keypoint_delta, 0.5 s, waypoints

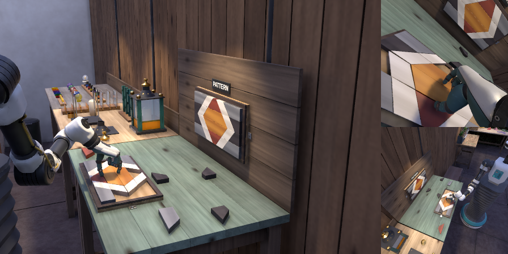R -319 573 1405, 3 100 -1, 92 -3 39, 35, tips 16 10 125, 16 75 125, 6 45 62, -10 43 56, -22 42 51. Base. Camera 622, 0 27 96, 100 1 0

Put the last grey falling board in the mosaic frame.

R510490494494500493505500508t499496500i499510500m500499512r500498507l500499507 B500500500
